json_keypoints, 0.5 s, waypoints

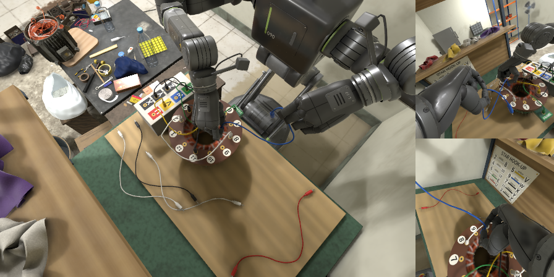R 498 127 267, -21 26 -94, 81 59 -2, 1, tips 17 34 107, 19 56 109, 6 45 63, -10 42 56, -22 41 51. L 418 239 409, 16 -35 -92, -95 21 -25, 0, tips 18 -40 107, 19 -51 108, 6 -45 63, -10 -43 56, -22 -41 51. Base. Camera 687 294 832, -23 -29 -93, -74 67 -2
{"right": {"points": [523.4, 95.3, 380.0, 489.6, 120.4, 267.1, 506.6, 132.7, 266.7], "thumb": [17.3, 34.1, 107.2], "index": [18.5, 55.7, 108.9], "middle": [6.4, 44.6, 63.0], "ring": [-10.0, 42.1, 56.2], "little": [-21.7, 41.4, 51.1]}, "left": {"points": [397.8, 281.7, 519.6, 408.1, 241.2, 406.6, 427.0, 237.1, 411.6], "thumb": [17.7, -39.6, 107.2], "index": [19.4, -51.4, 108.3], "middle": [6.4, -44.7, 62.8], "ring": [-10.0, -43.1, 55.7], "little": [-21.7, -41.4, 50.9]}, "base": [0.0, 0.0, 0.000]}

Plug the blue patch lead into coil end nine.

{"right": {"points": [530.0, 110.6, 316.1, 499.2, 132.1, 201.7, 515.1, 144.2, 201.4], "thumb": [19.4, 52.3, 96.4], "index": [21.8, 38.7, 97.2], "middle": [6.4, 44.6, 62.9], "ring": [-10.5, 41.6, 56.7], "little": [-21.0, 40.6, 51.7]}, "left": {"points": [431.4, 293.0, 488.3, 440.8, 247.9, 377.0, 460.5, 247.9, 380.5], "thumb": [19.6, -57.5, 95.0], "index": [22.5, -35.1, 96.2], "middle": [6.4, -44.5, 62.9], "ring": [-10.2, -43.4, 55.5], "little": [-21.3, -41.4, 50.9]}, "base": [0.0, -0.1, 0.000]}
